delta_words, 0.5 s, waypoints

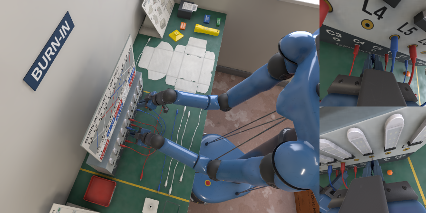R -85 1139 553, -70 70 14, 27 9 96, 11. L -129 1223 397, -62 67 40, 25 -31 92, 11. Base. Camera 2066, 2 90 43, 100 -2 0

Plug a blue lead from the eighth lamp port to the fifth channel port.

R left 20 away 4 close 11 L left 20 away 7 tipaway 0 close 11 B499500500
